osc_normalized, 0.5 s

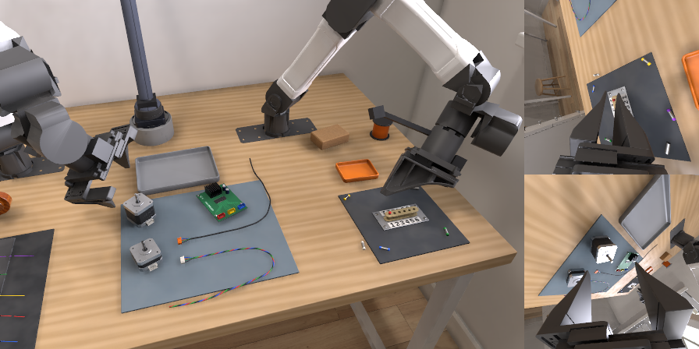R 293 -68 898, -12 58 -81, -81 41 42, 75. L 396 411 863, 33 -58 -74, -67 41 -62, 18. Camera 878 38 1362, -74 20 -64, 26 96 0

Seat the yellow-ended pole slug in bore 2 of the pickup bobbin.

[0.000, 0.000, 0.000, 0.000, 0.000, 0.000, -1.00, -0.096, -0.060, 0.025, 0.179, -0.346, -0.397, 0.53]
